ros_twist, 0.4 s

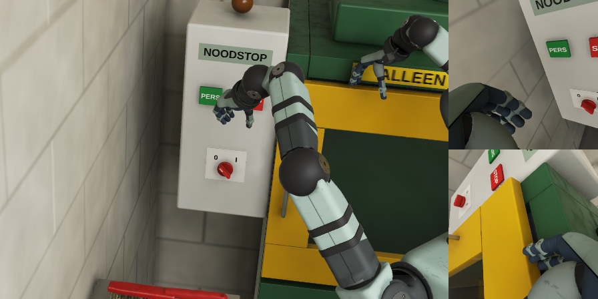R 505 -204 1406, 0 0 -100, 100 0 0, 81, tips 13 -10 103, 18 89 104, 3 90 105, -11 90 102. L 590 139 1369, 13 -42 -90, -98 -20 -5, 41, tips 13 -12 105, 18 -65 106, 3 -66 105, -10 -66 102. Camera -554 1201 2073, 67 -60 -45, -64 -77 8

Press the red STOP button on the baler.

right_twist: {linear: {x: 0.000, y: 0.000, z: 0.000}, angular: {x: 0.00, y: 0.00, z: 0.00}}
right_gripper: {position: 0.081}
right_thumb: {thumb_x: 0.000, thumb_y: 0.000, thumb_z: 0.000}
right_index: {index_x: 0.000, index_y: 0.000, index_z: 0.000}
right_middle: {middle_x: 0.000, middle_y: 0.000, middle_z: 0.000}
right_ring: {ring_x: 0.000, ring_y: 0.000, ring_z: 0.000}
left_twist: {linear: {x: 0.111, y: -0.139, z: -0.059}, angular: {x: -0.76, y: -0.19, z: 0.30}}
left_gripper: {position: 0.019}
left_thumb: {thumb_x: 0.000, thumb_y: -0.010, thumb_z: 0.000}
left_index: {index_x: 0.000, index_y: 0.021, index_z: 0.000}
left_middle: {middle_x: 0.000, middle_y: 0.018, middle_z: 0.000}
left_ring: {ring_x: 0.000, ring_y: 0.019, ring_z: 0.000}
